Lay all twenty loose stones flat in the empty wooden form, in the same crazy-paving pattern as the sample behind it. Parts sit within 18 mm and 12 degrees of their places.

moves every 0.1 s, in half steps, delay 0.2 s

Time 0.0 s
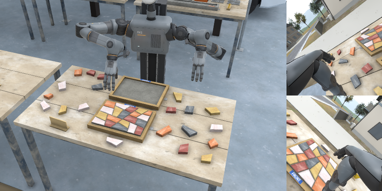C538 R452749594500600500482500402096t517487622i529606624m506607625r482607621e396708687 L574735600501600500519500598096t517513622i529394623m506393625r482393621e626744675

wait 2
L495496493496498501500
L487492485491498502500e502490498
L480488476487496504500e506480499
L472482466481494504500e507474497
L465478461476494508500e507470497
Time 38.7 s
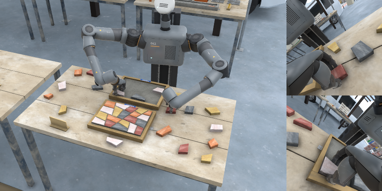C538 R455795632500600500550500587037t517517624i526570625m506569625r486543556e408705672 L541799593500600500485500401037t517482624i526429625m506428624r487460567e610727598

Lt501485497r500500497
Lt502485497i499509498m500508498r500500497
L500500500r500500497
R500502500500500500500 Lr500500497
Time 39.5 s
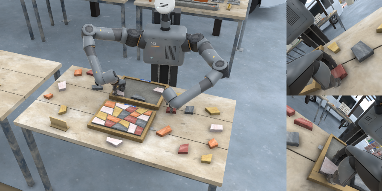C538 R455795632499600500550500587037t517517624i526570625m506569625r486543556e408705673 L541799594500600500485500401034t517480623i526429624m506429624r487459559e610727598

Rt500499500i500501500m500501500 L493466505500514498500t501484497r500499499
R498498500t500498500i500501500m500501500 L486454508500522500500
R498492500t500498500i500501500m500501500 L484448511500528500500
R500478500t500498500i500502500m500502500 L482450511500532500500
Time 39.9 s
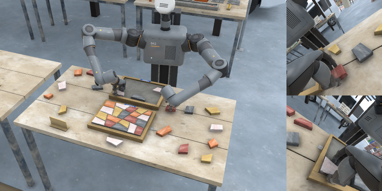C538 R454795632499600500550500587040t517515624i526572625m506571625r486543556e408705673 L540793595500600500475500403034t517480623i526429624m506429624r487458557e608724597

R498468502500498500500t500495500i501507500m500507500r500499502 L481458513500536500500
R482474500500494500500t500494500i501510500m500511500r500499505 L481476515502536500500
R461486501500490500500t500497500r500499505 L481492513500536500500
R431496499500484500500r500499505 L481498513500536500500e460476494
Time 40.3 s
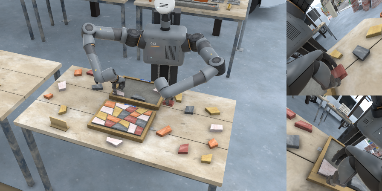C538 R453790632500600500548500588052t517511624i526579625m506578625r487542558e408703675 L536785597500600500451500413034t517480623i526429624m506429624r487458557e602720595

R409500499500478500500t499501500r500499505e500494518 L481498513500536498500e456468494
R396500500500476500500r500499504 L481498513500536498500e458476496
R392498501500474502500r500499503 L481500513500534500500e464478497
R388500501502472502500 L483500513500534500500e459468500
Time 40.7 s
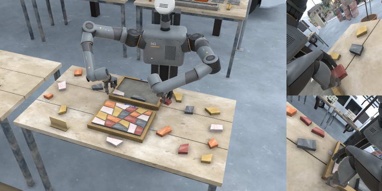C538 R435789632501600500535500594056t517510624i527583625m506583625r487541565e408702680 L532785600501600500429500430034t516480623i526429624m506429624r487458557e593715594

R388500499502472502500 L481498513500536500500e457464502
R388502501500474502500 L481498513500536500500e458466504
R386500500500474502500 L481498513500536500500e460474505
R386500500500472502500 L483500515500536500500e467486504
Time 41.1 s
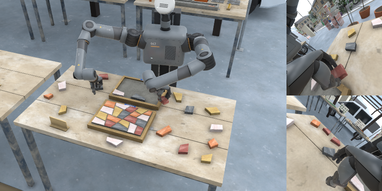C538 R410789632501600500515500599056t516510624i527583625m506583625r487540566e408702682 L528785603500600500413500451034t516480623i526429624m506429624r487458557e584708594

R388500499500472502500 L481498515502536502500e468480506
R388500499500472502500 L481498513502536500500e464470509
R388500499500472502500 L481498513500536500500e461474511
R386502498500472502500 L481498513500536500500
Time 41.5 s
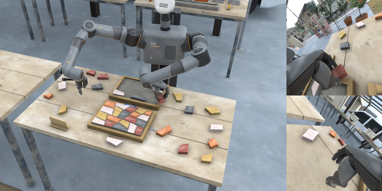C538 R386789632501600500495500600056t516510624i527583625m506583625r487540566e408703681 L524785606500600500403500477034t516480623i526429624m506429624r487458557e576704595

R386502500499472504500 L481498513500536500500
R388500499499472504500 L481498513500534500500
R389500497500472502500 L483498513500534500500
R389508497500472502500 L483498513500536500500
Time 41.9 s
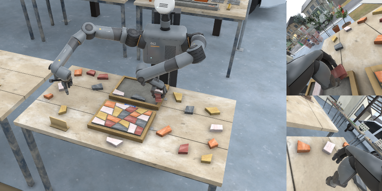C538 R361789632501600500475500597056t516510624i527583625m506583625r487540566e408705676 L520785609500600500400500504034t516480623i526429624m506429624r487458557e570701597

R394518498499474504500 L481500513500534500500
R413522499497478504500 L486504509500528500500
R433520499498482502500 L490506508500520500500
R458512498500488502500 L495506505500512502500
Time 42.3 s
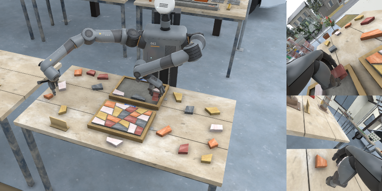C538 R339792631501600500458500591056t516510624i527583625m506583625r487540566e408712668 L516785611501600500404500529034t516480623i526429624m506429624r487458557e565699599

R478508496 L497504504500506502500
R492504498 L500502500500502500500
R498502500500498502500 L500500500
R498500500
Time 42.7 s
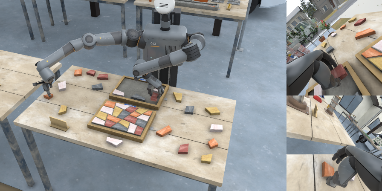C538 R333794631501600500453500588056t516510624i527583625m506583625r487540566e408716664 L515786612500600500406500535034t516480623i526429624m506429624r487458557e564700599

hold
hold
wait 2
R502514500t500503500i500498500m500497500 L502504502
R504526503t500505500i500496500m500494500 L502512502
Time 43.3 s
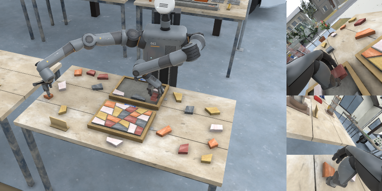C538 R333794631500600500452500588056t516510624i527583625m506583625r487540566e408716664 L515786612500600500406500535034t516480623i526429624m506429624r487458557e564700599

R504528501500498500500i500496500 L502514500
R500522500t500504500i500495500m500494500 L500512500
R500514500t500504500i500495500m500494500 L500516500
R502506500t500504500i499494500m500494500 L502522500
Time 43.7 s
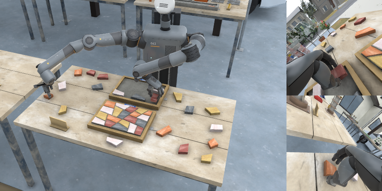C538 R333799631500600500452500587047t517515624i526579625m506577625r487540566e408719664 L515789612500600500406500535034t516480623i526429624m506429624r487458557e563701599

R502502500t500504500i499494500m500494500 L502520498500502500500
R500502500t500504500i499494500m500494500 L503514494
Rt500504500i499494500m500498500 L503510493
Rt500499500i500496500m500500499 L503506493
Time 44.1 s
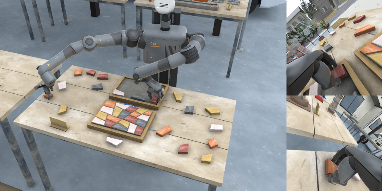C538 R333801631500600500452500587037t517518624i526573625m506571625r487540566e408719663 L515793612500600500406500535034t516480623i526429624m506429624r487458557e562703599

Rt501506499i500497499m500496498 L503502496
Rt501513497i500494498m500493497r500500497
Rt502518497i499492498m500491498
Rr500500497
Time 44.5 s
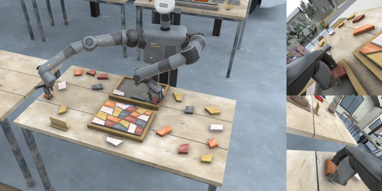C538 R333801631500600500452500587033t517519624i526569625m506568624r487540566e408719663 L516794611500600500407500535034t516480623i526429624m506429624r487458557e563704598

Rt501516497i499491498m500492498r500500497
Rr500500497 Lt503484497r500499499
Rr500500497
hold
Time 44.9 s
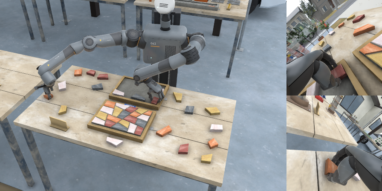C538 R333801631500600500451500587031t517521624i526569625m506567625r487540562e408719663 L516794611500600500406500535034t516480623i526429624m506429624r487458557e563704598

R504496501r500501497 L500500500t501488498i500506499m500505499
R518484503 Lt500496500i500502500m500502500
R536466505 L500498498t500501500i500499500m500499500
R562452506r500501499 L502494500t500501500i500499500m500499500
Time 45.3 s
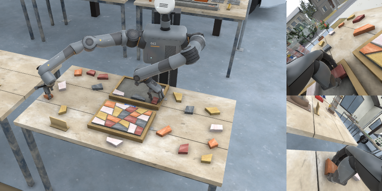C538 R334801631500600501451500587031t517521624i526569625m506567625r487541558e408717665 L516794611500600500407500536035t517480624i526429625m506429624r486457556e563704598

R582446508498498500500 L502488500t500502500i500498500m500498500
R594450508500496500500 L502478500t500502500i500498500m500498500
R602458510 L502470498t500505500i501494500m500494500r500501502
R604476508500498498500 L516474491500498500500t500510500i501489500m500489500r500502506
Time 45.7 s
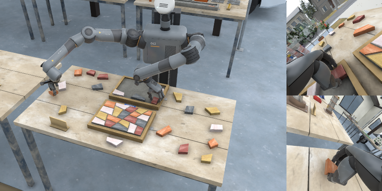C538 R348791633499600499450500587031t517521624i526569625m506567625r487542557e407705680 L516793610500600500407500535039t517482624i526427625m506427624r486457556e564702598

R600492509500498498500 L535486478t500514500i501485500m500485500r500503506
R602498508500498498500 L558494462500496500500t500516500i502483500m500483500r500502506
R602500508 L577498450500496500500t500513500i501486500m500486500r500501505
R604500508500498498500 L588500446500496500500
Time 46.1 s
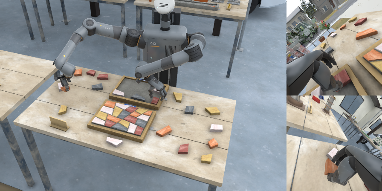C538 R370787635499600499449500586031t517521624i526569625m506567625r487542557e408701691 L521788607500600500406500535065t517494624i527413625m506413625r487460562e572699597

R604500510502498498500 L593500443500494500500
R600498511502498498500 L591500442500494500500
R600500509500498498500 L591500442500494498500
R600500509500498498500 L593500443500494498500e580484520
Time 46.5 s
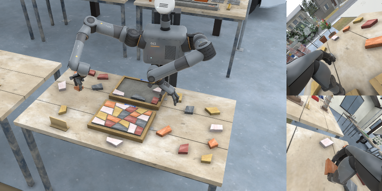C538 R392786637499600500447500585031t517521624i526569625m506567625r487542557e409700694 L540788595499600500405499531087t516505624i528402625m506402625r487460566e592695597

R602500510500498498500 L593500441500494500500
R604500510500496498500 L593500441
R602500510 L593500443500496498500
R600500509502498498500e496502458 L593500443500494498500
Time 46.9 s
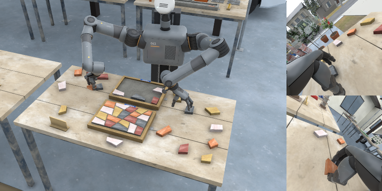C538 R414786639499600499445500584031t517521624i526569625m506567625r487542557e409700692 L560788582499600500404499527087t516505624i528402625m506402625r487460566e610693603

R598500509502498498500e498498447 L593500441498494500500
R598500507500498498500e502498435 L591500440498494500500
R600500509500498498500 L593502443500494500500
R602500510500498498500 L593508443500494500500
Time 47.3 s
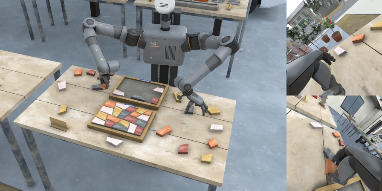C538 R434786641499600500444500583031t517521624i526569625m506567625r487542557e408700685 L578788570500600500403500524087t516505624i528402625m506402625r487460566e620693608

R602500510500498498500 L588516446
R600500509500498498500 L572518455498496498500
R600500509500498498500 L554518466
R600500507500496498500e548514391 L533514478500498500500
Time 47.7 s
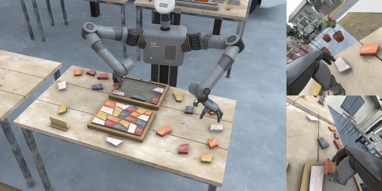C538 R459786643499600500442500582031t517521624i526569625m506567625r487542557e411702661 L600791557500600500402499520087t516505624i528402625m506402625r487460566e630696613

R600500507e558514391 L516508491500498500500e498500500
R600500507500498498500e566518399 L505502497
R602500510500498498500 L500498498
R602500508500498498500
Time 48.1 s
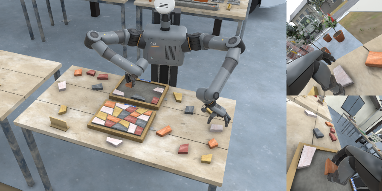C538 R480786645499600500440500580031t517521624i526569625m506567625r487542557e424705638 L606793552500600500402500518087t516505624i528402625m506402625r487460566e630697613

R602500508500498498500
R602500508501498496500
R602498508501498496500
R603498506500498498500
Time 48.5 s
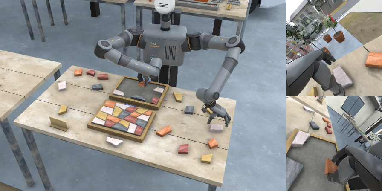C538 R502786647498600500439499579031t517521624i526569625m506567625r487542557e444711620 L606793552500600500402500518087t516505624i528402625m506402625r487460566e630697613

R597500507498498498500
R580504505499498496500
R562508504501498496500
R538506501
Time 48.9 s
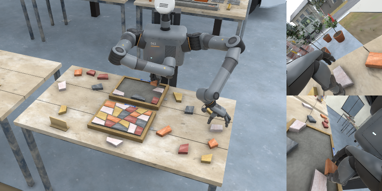C538 R523786649499600500437499578031t517521624i526569625m506567625r487542557e464715613 L606793552500600500402500518087t516505624i528402625m506402625r487460566e630697613

R520504500
hold
hold
hold
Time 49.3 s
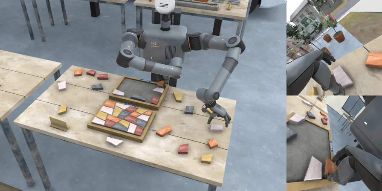C538 R531788650500600500437500577031t517521624i526569625m506567625r487542557e470717612 L606793552500600500402500518087t516505624i528402625m506402625r487460566e630697613

hold
hold
R500506500500488500500 L500514502500502500500t500496500i500504500m500505500
R500512502500480500500 L500528502
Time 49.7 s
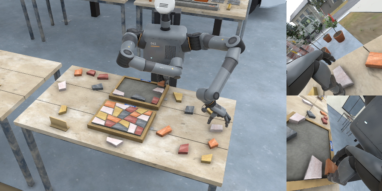C538 R531788649500600500437500578031t517521624i526569625m506567625r487542557e470717612 L606793552500600500402500518087t516505624i528402625m506402625r487460566e630697613

R500514502500486500500 L500528500i500504500m500505500
R500514500 L500520500t500497500i500504500m500505500
R499510496 L500512500t500497500i500504500m500505500
R499504494 L500506500t500497500i500504500m500505500
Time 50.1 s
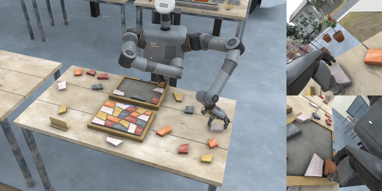C538 R531791650500600500429500571031t517521624i526569625m506567625r487542557e473718611 L606799552500600500402500519076t517500624i528407625m506408625r487460566e629699611

R501502496t500516496r500501499 L500504500t500497500i500504500m500505500
R500504500 Lt500497500i500504500m500505500
R500508500 Lt500502500i500504500m500499500
R500512500 Li500504500
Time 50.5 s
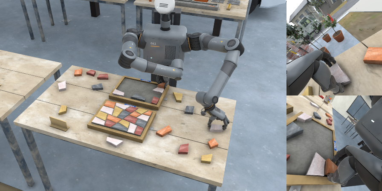C538 R530792649500600500430500571031t516521623i526569625m506567625r486543556e473718611 L606800552500600500402500519069t517498624i527412625m506413625r487460566e628699611

R502514500498498500500 Lt500497500i500501500m500502500
R506512501 Lt500490500i500503500m500506499r500499498
R504506501 Lt501484500i500506500m500509499r500500497
R502502500 Lt501484500i499507500r500500497
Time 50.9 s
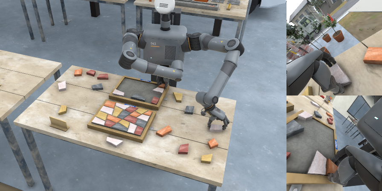C538 R531795649500600500429501570031t516521623i526569625m506567625r486543556e473719611 L606800552500600500402500519068t517498624i527414625m506413625r487460566e628699611

Lt501484500i499509500m500509499r500500497
Lr500500497
Lr500500497
Lr500500497
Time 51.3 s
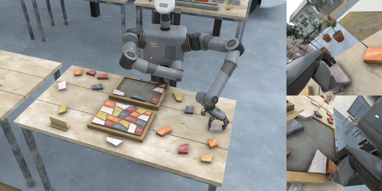C538 R531795649500600500429500570030t516521623i526569625m506567625r486543556e474720611 L606800552500600500402500519065t517497624i527414625m506415624r487460562e628699611

hold
Lr500499498
Rt502512498i500494499m500494498
Rt501504499i500498499m500498499
R500498500t500499500i500501500m500501500 Lr500499499
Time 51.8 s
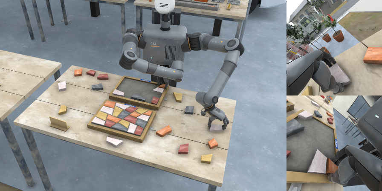C538 R531795649500600500429501570031t516521623i526569625m506567625r486543556e474720611 L606800552500600500402500519065t517497624i527414625m506415624r487459558e628699611

R500494500t500499500i500501500m500501500
R500490500t500498500i500502500m500502500
R500478500t500498500i500502500m500502500
R498468498500498502500t500495500i501506500m500507500r500499502
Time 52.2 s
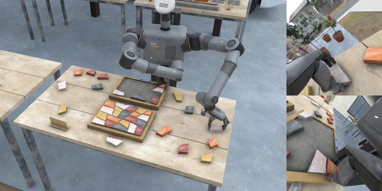C538 R531794649500600500429501570034t516520623i526571625m506569625r486543556e474719611 L606800552500600500402500519065t517497624i527414625m506415624r487458557e628699611

R491476486500492500500t501490500i501511500m500513500r500499505
R479488470500486500500i501510500r500499505
R466496446500478500500t501496500r500499505
R454498430500472500500r500499505
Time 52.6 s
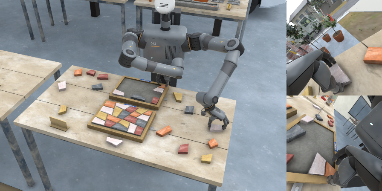C538 R530789646500600500426500567051t516512623i527580625m506579625r487542560e473716611 L606800552500600500402500519065t517497624i527414625m506415624r487458557e628699611

R449500419500468500500r500499505
R445500414500464502500
R445500414500464502500e465466512
R445500414498464502500e475454513 L498496502500502500500
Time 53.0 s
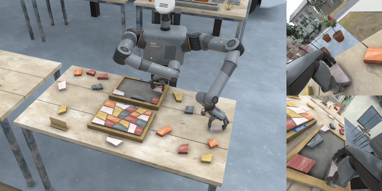C538 R518789628500600500412500547056t517510623i527583625m506583625r487540566e463711613 L606800552500600500402500519065t517497624i527414625m506415624r487458557e628699611

R445500414498462500500e479446516 L486484509500508500500
R445500414500464500500e477460516 L472466519500514500500
R445498414498464500500e470474517 L453452532500522500500
R443498414498464502500e468480516 L437446543500530500500
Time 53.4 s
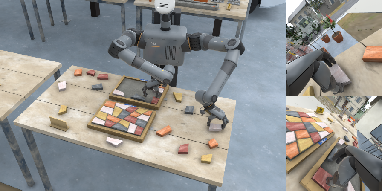C538 R507789609500600501402500521056t517510623i527583625m506583625r487540567e457701617 L603796554500600500403500525065t517497624i527414625m506415624r487458557e629697612

R445500416498464502500e470484517 L427450549500536500500
R445502414498464500500e472486517 L425458551500538500500
R446500412498464500500 L425476551500538500500
R444498412498462500500 L425492553502538500500
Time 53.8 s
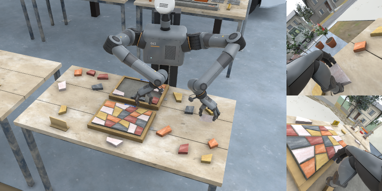C538 R494789590500600500400500494056t517510623i527583625m506583625r487540567e450698620 L589786564500600499412500548065t517497624i527414625m506415624r487458557e630691616

R446500412498462500500 L423500552502536500500e474486485
R446500412498464500500e469508514 L423500550500536500500e467486481
R445500414498464500500 L425500551500538500500e465488481
R445500414498464500500 L425498551502538500500
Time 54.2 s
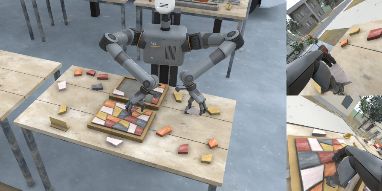C538 R482789570500600500406500467056t517510623i527583625m506583625r487540567e443697624 L572785576501600499430501571065t517497624i527414625m506415624r487458557e625688613

R446500412498464500500 L423498552502538500500
R445500414498464500500 L425498553500538502500
R445502414498464500500 L425498551500538502500
R446502412498464500500 L425498551502538500500
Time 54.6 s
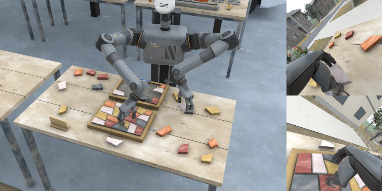C538 R470789552500600501418500442056t517510623i527583625m506583625r487540567e439699626 L555785587500600499453501588065t517497624i527414625m506415624r487458557e616686608

R447510414498464500500 L425500551502536500500
R451516419498466500500 L425500551500536500500e434492481
R458520431498472500500 L423498552500538500500e432492485
R469520447496478497500 L423498550502538502500e437496490
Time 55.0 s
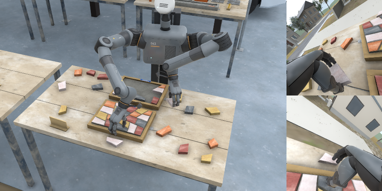C538 R458791533499600501436500423056t517510623i527583625m506583625r487540567e437706625 L539785599501600500480500598065t517497624i527414625m506415624r487458557e602685603

R482516468496486497500 L425498553502538502500
R495508485498494500500 L427498551500538500500
R501504494498498500500 L427498551500538500500
L429500549502536502500
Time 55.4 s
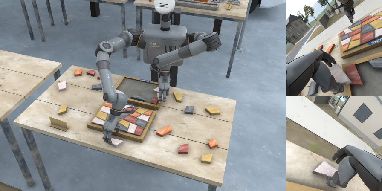C538 R453794525500600500445500416056t517510623i527583625m506583625r487540567e438711624 L524785609500600500505500600065t517497624i527414625m506415624r487458557e591685602

L441504542502530502500
L455506532500522500500
L474504519500514500500
L486502509
